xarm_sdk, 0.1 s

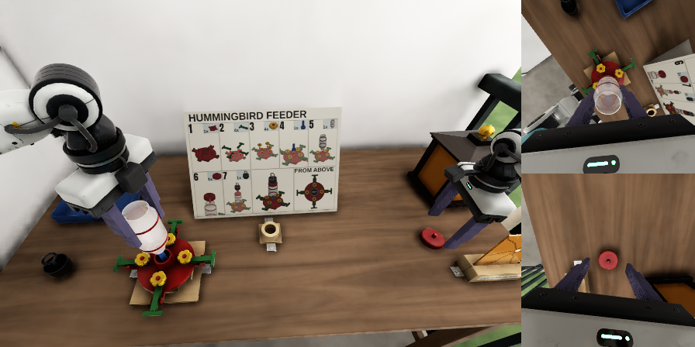R 456 -490 822, 0 0 -100, 98 -18 0, 86. L 421 195 953, 0 0 -100, 92 -39 0, 57. Base. Head -4 44. Camera 152 -5 1338, 72 -5 -69, -7 -100 0
right.set_servo_cartesian([456.3, -489.6, 821.9, 179.9, 0.0, 79.4])
right.set_gripper_position(570)
left.set_servo_cartesian([421.3, 194.7, 953.4, 179.9, 0.1, 66.9])
left.set_gripper_position(380)
base.move(0.0, 0.0, 0.0)
head.move(-4.0, 44.0)

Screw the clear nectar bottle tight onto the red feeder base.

right.set_servo_cartesian([456.4, -489.9, 821.5, 179.9, 0.0, 79.4])
left.set_servo_cartesian([420.8, 195.2, 948.8, 179.9, 0.1, 66.9])
left.set_gripper_position(354)
head.move(-3.9, 44.0)
